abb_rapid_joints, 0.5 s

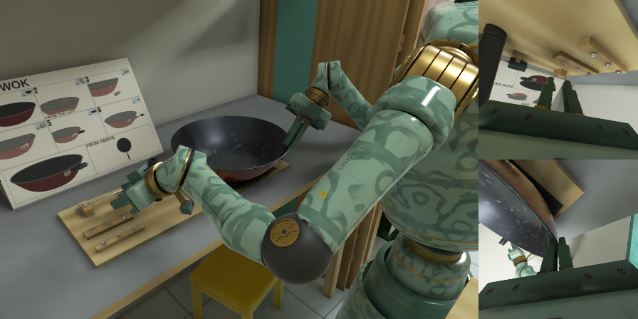R joints 25 1 -33 123 76 -118 -37, 395 51 99, 17 67 -73, -72 -42 -55, 5. L joints 27 58 -27 100 32 -57 -111, 600 453 63, 79 21 -57, -25 97 0, 18. Torso joints 284. Base. Camera 24 830 537, 49 -71 -50, -82 -57 1
T_ROB_R: MoveAbsJ [25.3,1.4,-33.5,122.9,76.4,-118.1,-37.1], vmax, fine, tool0;
T_ROB_R: g_MoveTo 4.9;
T_ROB_L: MoveAbsJ [27.5,57.6,-27.5,99.7,32.4,-56.9,-111.1], vmax, fine, tool0;
T_ROB_L: g_MoveTo 18.2;
Set_torso [284.0];
Set_base [0.0,0.0,0.0];

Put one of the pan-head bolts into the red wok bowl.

T_ROB_R: MoveAbsJ [23.6,2.9,-34.0,126.2,76.7,-118.7,-35.3], vmax, fine, tool0;
T_ROB_R: g_MoveTo 0.0;
Set_base [0.1,0.0,0.0];
